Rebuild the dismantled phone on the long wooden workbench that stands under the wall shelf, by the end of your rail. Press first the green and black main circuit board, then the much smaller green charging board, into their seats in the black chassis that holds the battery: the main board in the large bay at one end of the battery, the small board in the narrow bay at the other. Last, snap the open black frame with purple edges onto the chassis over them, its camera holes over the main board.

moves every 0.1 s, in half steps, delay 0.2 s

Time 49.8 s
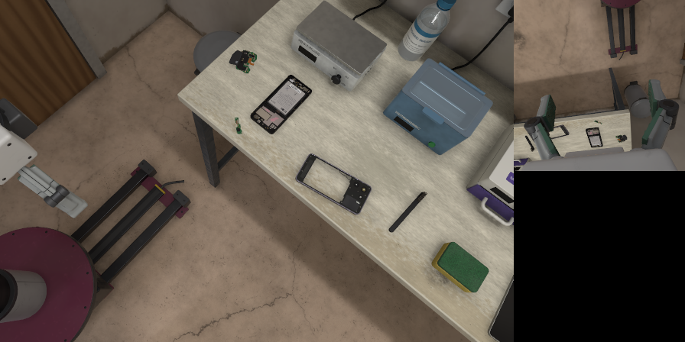C571 R433625286500600500424500565126e331501250

hold
B505500500
B517500500
B534500500
B547500499
B553500499
B550500499
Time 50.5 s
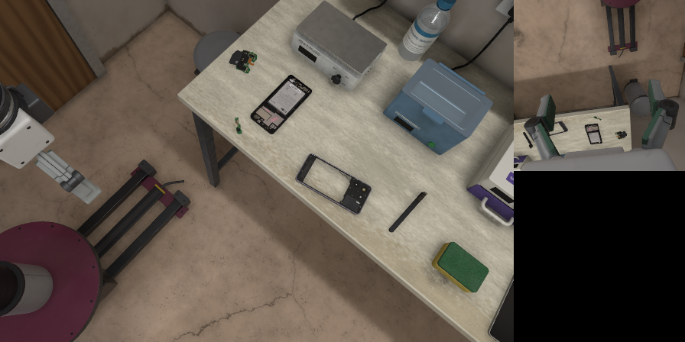C571 R441625295500600500424500565126e339501260

B541500500
B527500500
B511500500
hold
hold
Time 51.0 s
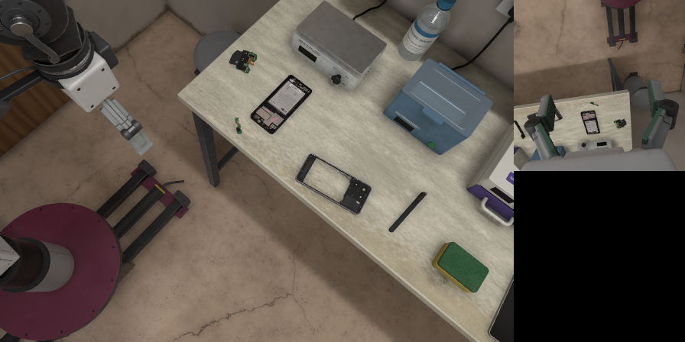C571 R453625310500600500424500565126e351501274

hold
hold
hold
R509496515500488500460
R523498536500474500460
R544512564500454500460
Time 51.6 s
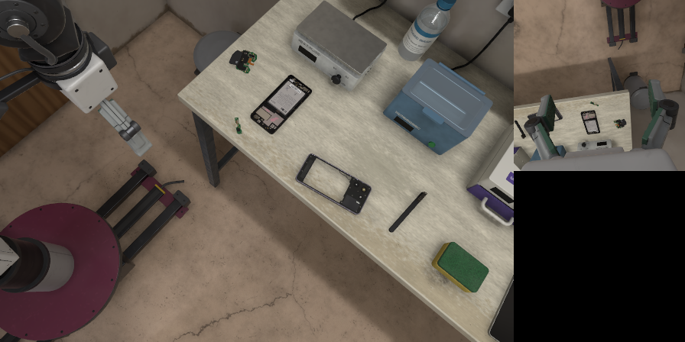C571 R453625309500600500424500565124e351501273

R560534589500438500463
R569552604500426500500
R574562610500420500500
R574568612500420500500
R574572612502420500500
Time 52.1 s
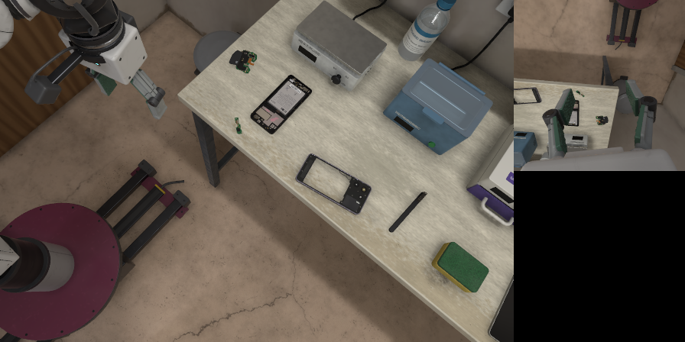C571 R464631326500600499404500528076e368505282

R574576612502420500500
R572578612502418500500
R574582612502418500500
R574586612502418500500
R574592612502420498500
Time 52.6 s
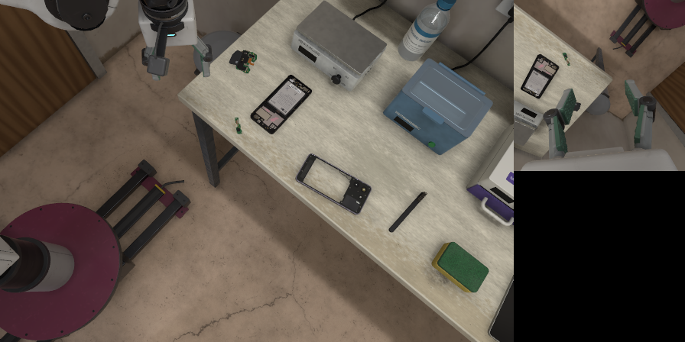C571 R478645347499600500403499476076e391516298

R574594612502420498500
R574598612500420498500
R572600610500420500500
R567600603500426500500
R558594589502436500500
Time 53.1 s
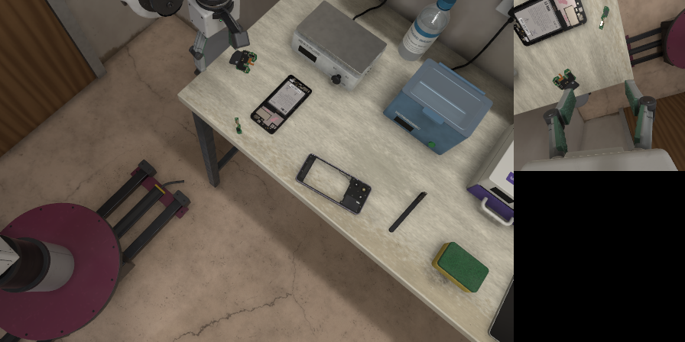C571 R494666372500600499436499423076e410535316

R544584566502452498500
R530572546502468498500
R516548523502482498500
R507526509
hold
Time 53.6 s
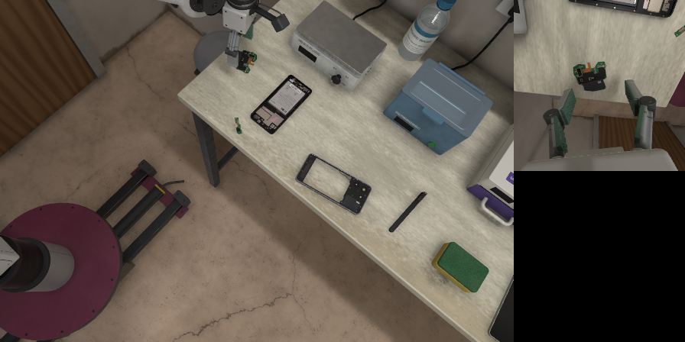C571 R502682385500600499464499407076e419553326

hold
hold
R500510504
R501522508500502502500
R501536510
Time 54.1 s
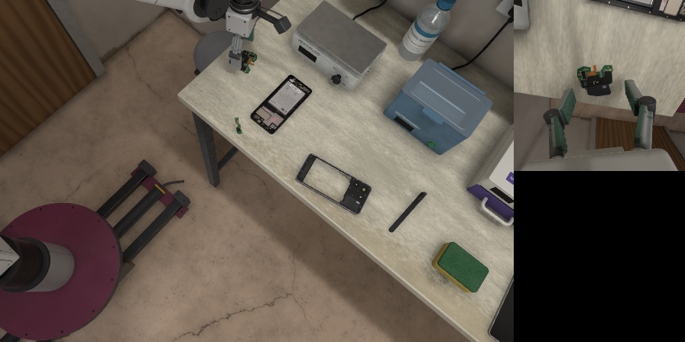C571 R503685386500600500466500406076e420554326

R501542510
R501540506
R500534502
R500528500
R500522500
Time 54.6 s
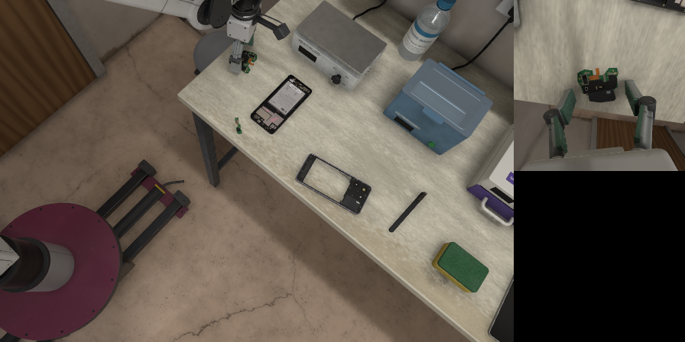C571 R503692388499600500465500406076e422559328

hold
hold
hold
R500508500500500500490
R500508500500500500490
R500506500500500500490
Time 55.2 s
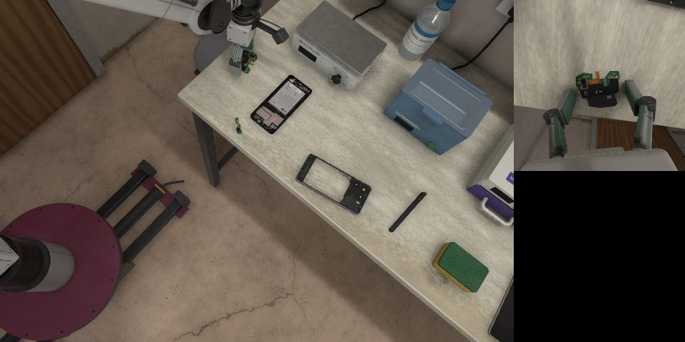C571 R503694388500600500465500406076e423561329

R502508502500500500490
R502508502500500500490
R500508500500500500490
hold
R500510500
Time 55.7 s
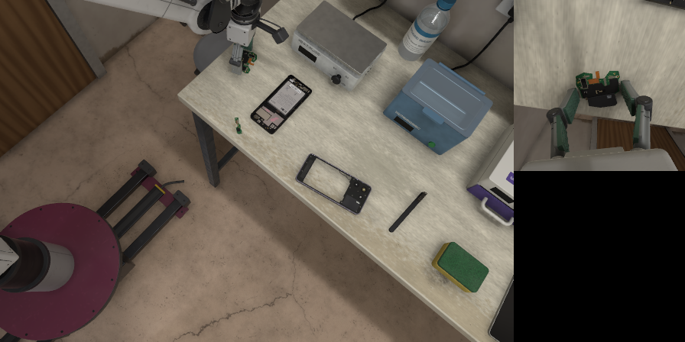C571 R503694388500600500465500406064e422561329

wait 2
R502490500500502500500
R504472496500506500500
R508470481500526500500
R515476463500552500500
R525484442500580500500
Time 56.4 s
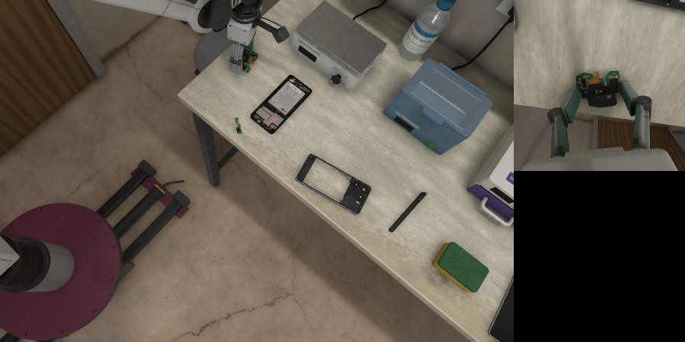C571 R504690386500600500458500409063e422559328

R534484427500600502500
R537482417500612502500
R539484414500618500500
R539486412500620500500
R539488412498620500500
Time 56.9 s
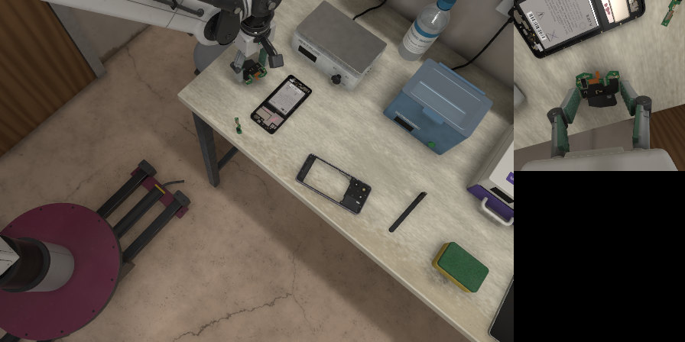C571 R511687371500600501408500460063e424555320

R539494412498620500500
R539498414498618500500
R535502421498608500500
R530506431500596500500
R524516450500572500500
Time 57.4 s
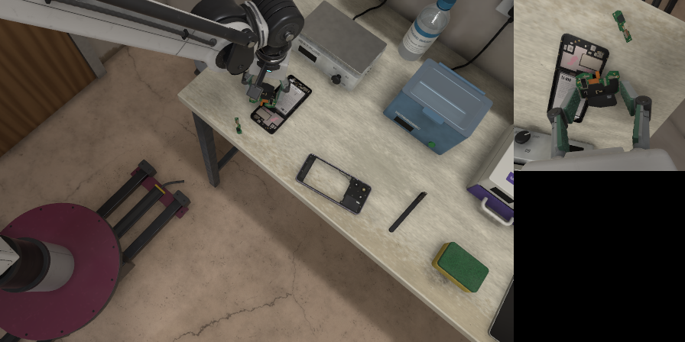C571 R518686355500600500406500533063e428553312

R515522467500550500500
R508520481
R503512492500512500500
hold
hold
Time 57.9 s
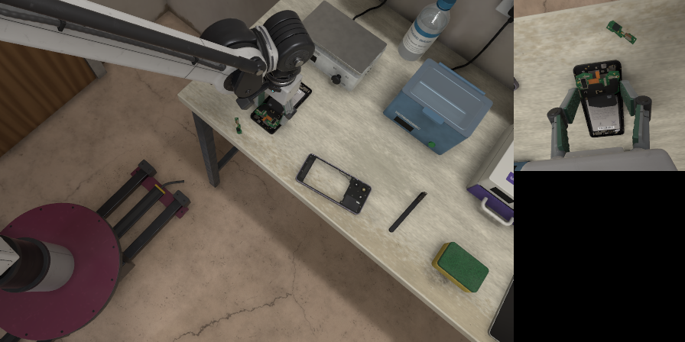C571 R521689348500600500423499564063e431555309

hold
R500506504500502500500
R501510506
R501514506
R500514504500502500500
hold
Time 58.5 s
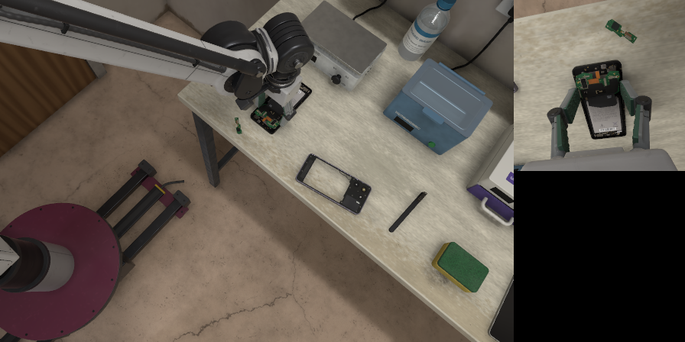C571 R521691349500600500424500565063e431556309

hold
hold
hold
R502500500500500500510
R502500500500500500504
hold
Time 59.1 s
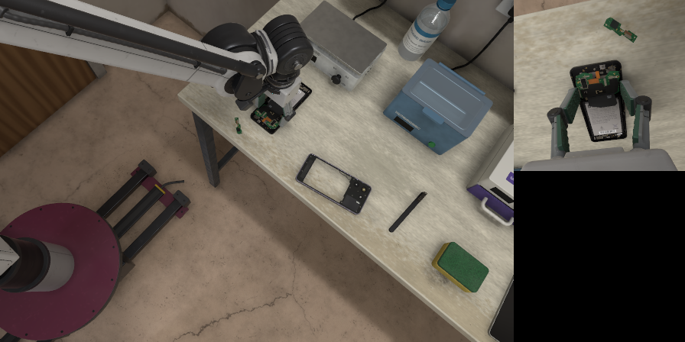C571 R521692349500600500424500565064e431557309

R500500500
hold
hold
hold
hold
hold
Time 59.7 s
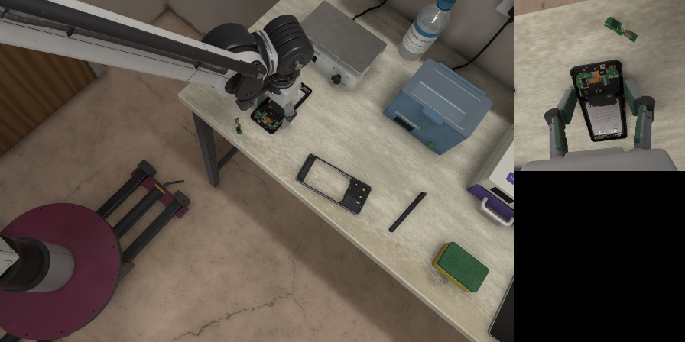C571 R522692349500600500424500565069e431557309

hold
R500496500
R500490500
R500488500
hold
hold
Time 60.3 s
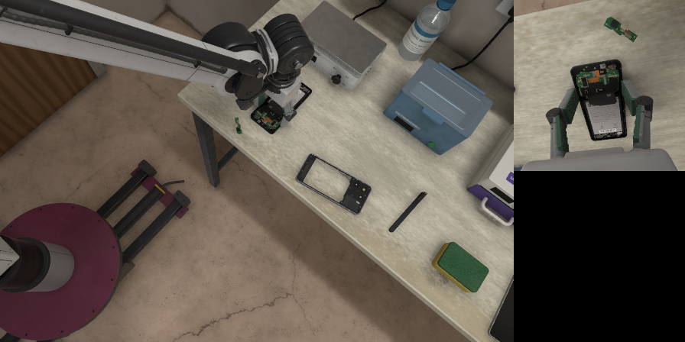C571 R522691349500600500424500565068e431557309

R500498500
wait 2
R498500498500500500465
R495500494
R493504493
R493508493
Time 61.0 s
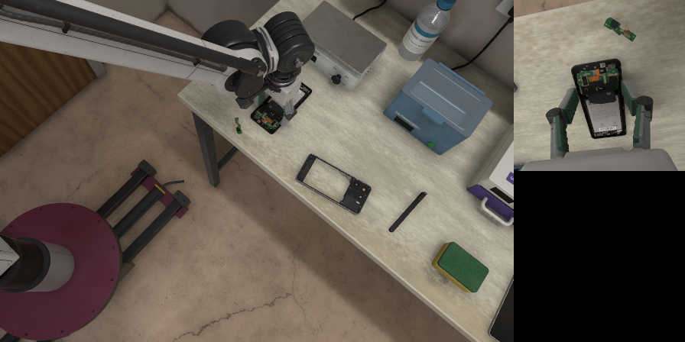C571 R521690349500600500424500565061e431556309

R495514494
R498518498
R498522498
R498524500
R498524500
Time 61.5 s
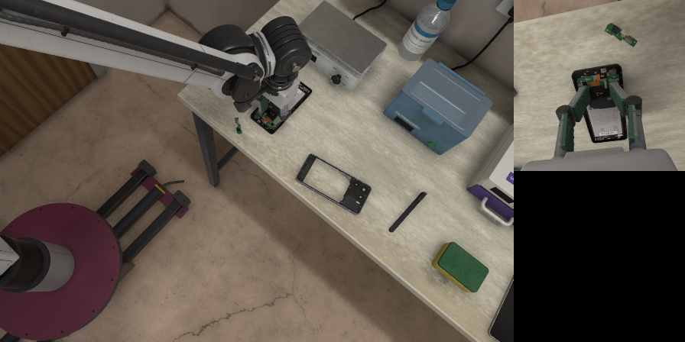C571 R520692348500600500424500565033e431556309

R498522500500500500497
hold
hold
hold
hold
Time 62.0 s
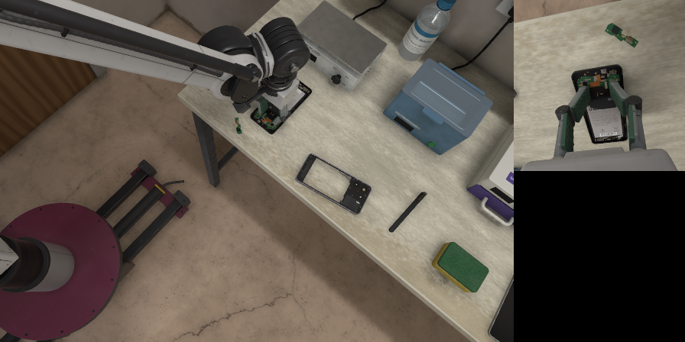C571 R520692348501600500424501565032e431556309

R500522500
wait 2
R496496498500502504505
R490470495497508506500
R460448481487534517500
R431432468478560528500
R413440463473584540500
R413458465472592547500
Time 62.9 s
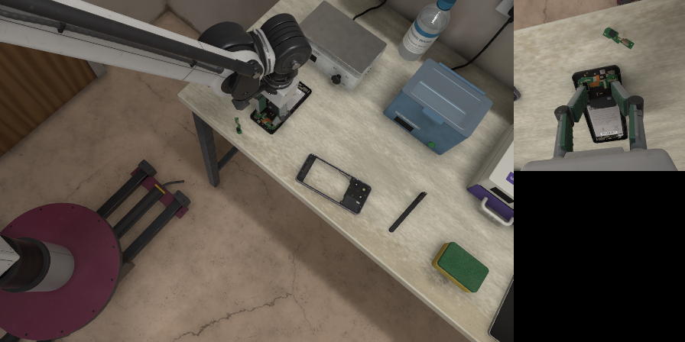C571 R517687346495600497431499572038e429552308

R429492474480580542500
R450520482487558533500
R473528490494532521500
R488520495
hold
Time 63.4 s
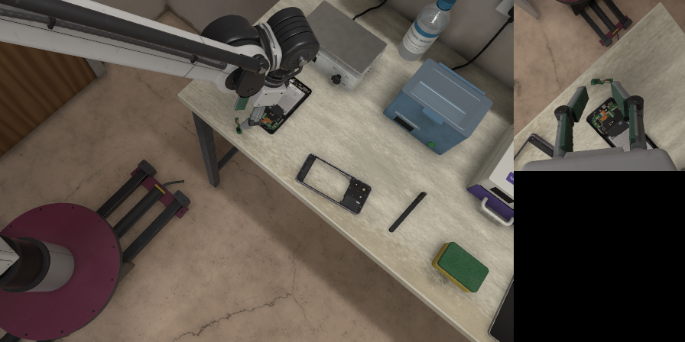C571 R502684340465593493479500598038e431555307

hold
hold
R494508503498502502517
R490516505
R488524505
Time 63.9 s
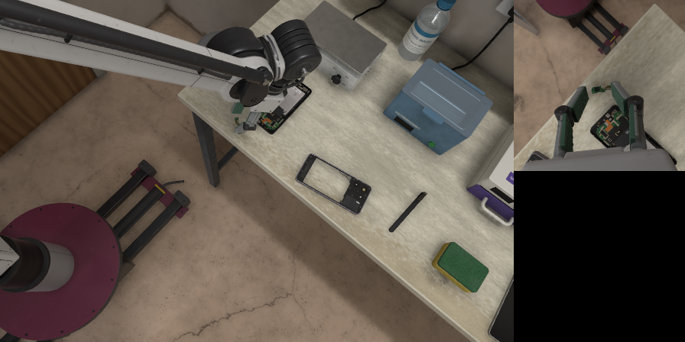C571 R502685340463593493481500598038e432556307

R492530505
R496530502
R498530500
R498526500
R500522500
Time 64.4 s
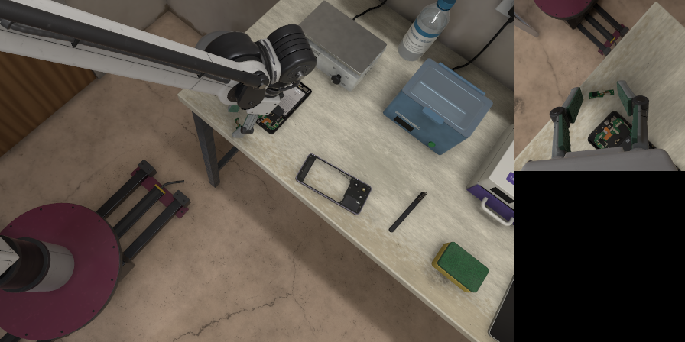C571 R500690341462592493482500598055e433559308

R500516500
hold
hold
R500508500500500500490
R500508500500500500490
R500508500500500500490
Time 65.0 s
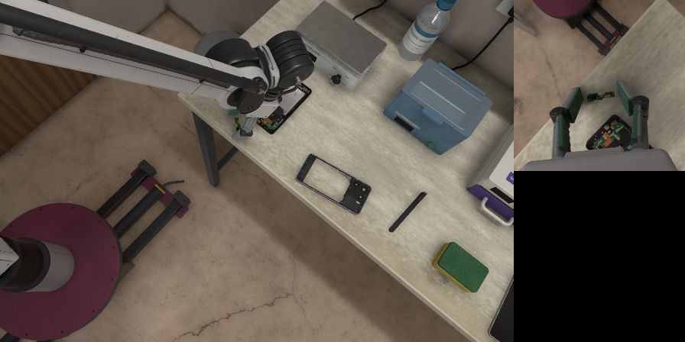C571 R500692341462592493482500598055e434561308

R500508500500500500490
R500510500500500500490
R500510500500500500490
hold
hold
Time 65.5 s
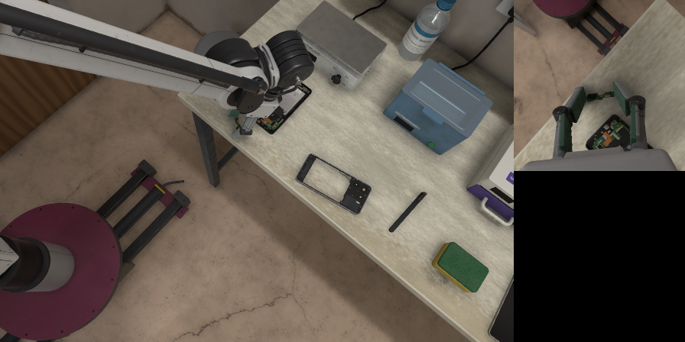C571 R500692341462592493482500598044e434561308

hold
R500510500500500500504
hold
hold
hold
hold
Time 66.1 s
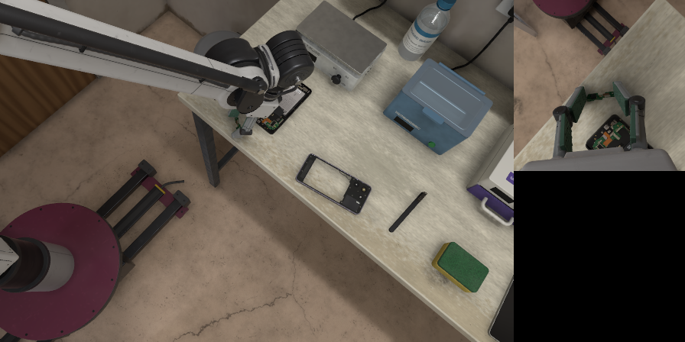C571 R500692341463592493482500598043e434561308

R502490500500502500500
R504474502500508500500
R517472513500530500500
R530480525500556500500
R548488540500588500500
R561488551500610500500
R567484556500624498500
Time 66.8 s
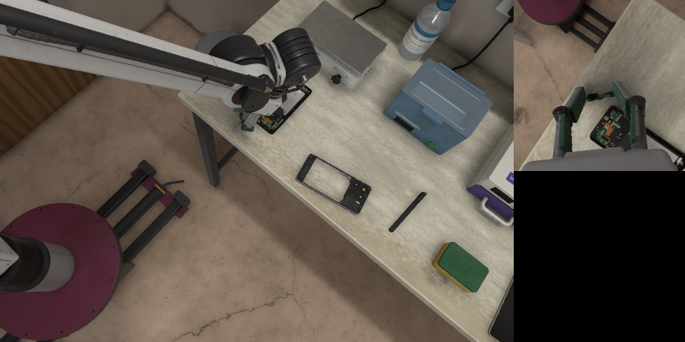C571 R505689345462592505515501599045e434560306

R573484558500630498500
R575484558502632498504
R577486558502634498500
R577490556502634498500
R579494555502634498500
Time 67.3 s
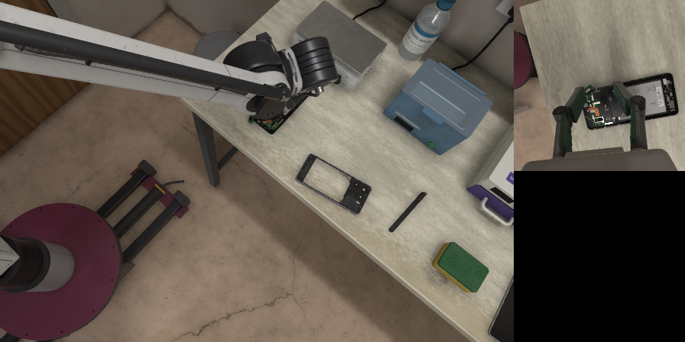C571 R518686356478593530582501557045e435560303

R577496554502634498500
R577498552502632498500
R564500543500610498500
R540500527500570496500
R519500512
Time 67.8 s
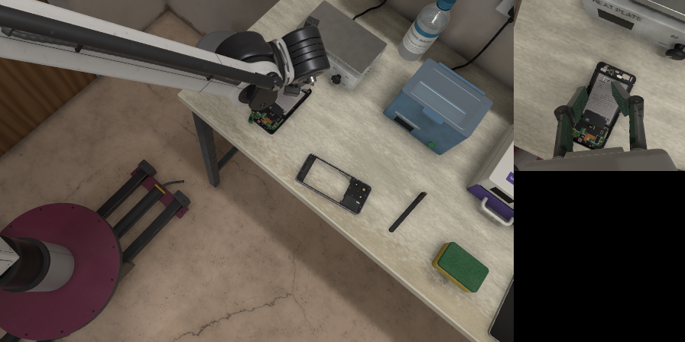C571 R534685367511593535593502465039e433558307

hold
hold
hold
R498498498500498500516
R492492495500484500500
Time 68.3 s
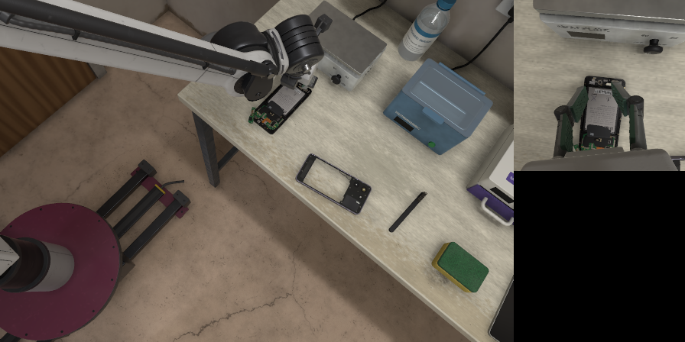C571 R536685368516593533590500457039e432558308

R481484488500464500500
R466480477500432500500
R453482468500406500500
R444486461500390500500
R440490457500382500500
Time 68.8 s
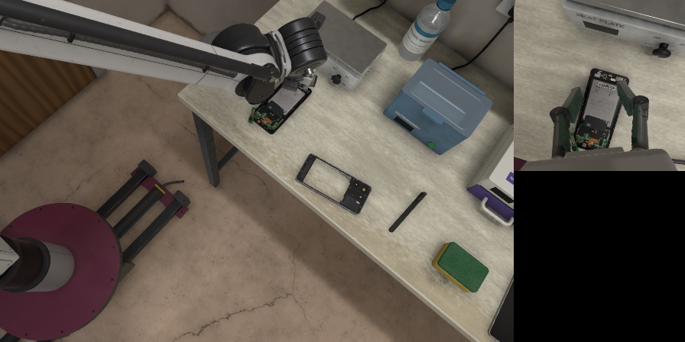C571 R531683365505593536599500486055e432556305

R438494455502380502500
R440498455500378502500
R440502453500378502500
R442506453500380502500
R446510456500390504500
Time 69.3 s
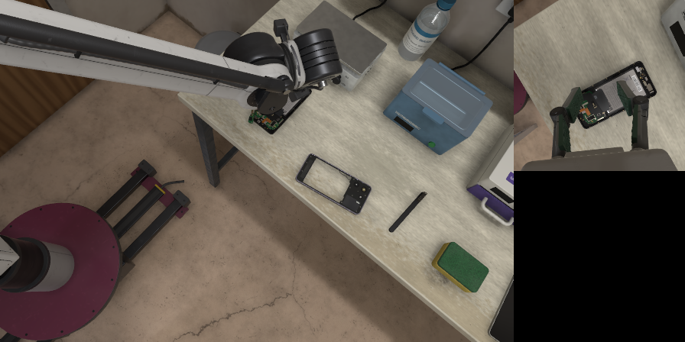C571 R519681356477593529577499564055e434558303

R455512462498404504500
R465518471498426502500
R476520480498450502500
R487518489498472502500
hold
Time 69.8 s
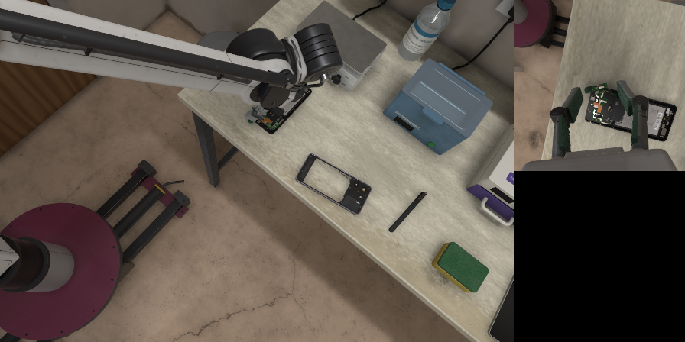C571 R510685348464593509522499598055e435561305

hold
hold
hold
R496504498500502498500
R492510499500506498500
R490516499
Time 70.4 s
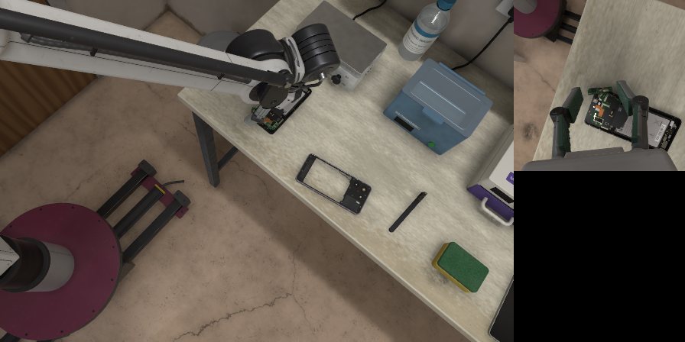C571 R510686348463593507519500598055e435562306

R492518501500506500500
R496522500
R498522500
R500520500
R500514500
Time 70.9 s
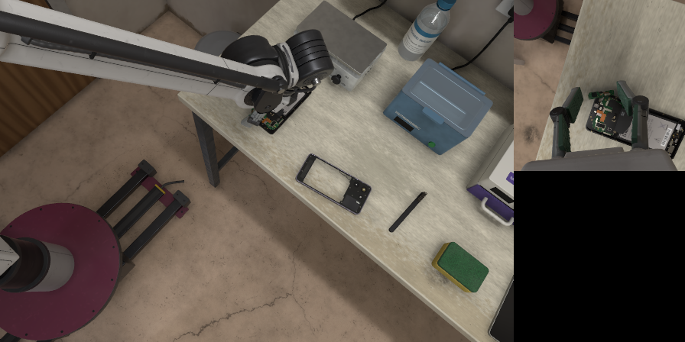C571 R508689348464593508522500597055e436563306

R500508500
hold
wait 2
R500500500500500500484
hold
hold
